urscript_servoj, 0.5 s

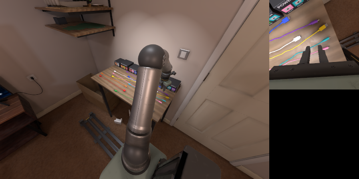R joints 64 30 -18 100 7 46 30, 141 -532 119, -5 -11 -99, -92 40 0, 22. Torso joints 529. Base. Camera -18 86 684, 44 -56 -70, -79 -61 0
servoj([1.1098, 0.5154, -0.3202, 1.7470, 0.1206, 0.8010, 0.5195])
rq_move(204)
set_torso([0.529])
set_base([0.000, 0.000, 0.0000])

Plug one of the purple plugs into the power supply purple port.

servoj([1.0067, 0.6723, -0.5250, 1.5794, 0.2157, 0.9205, 1.1343])
